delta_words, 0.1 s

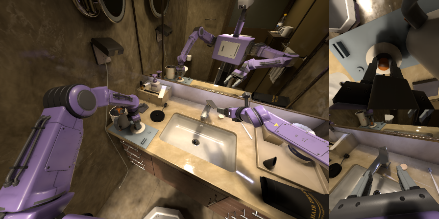R 358 445 476, -9 57 81, 99 0 11, 65. L -194 607 491, 0 100 0, -52 0 85, 36. Base. Head 7 43. Camera 1473, 0 68 73, 100 0 0

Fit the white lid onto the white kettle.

R right 0 L right 0 tipaway 0 close 36 E499500
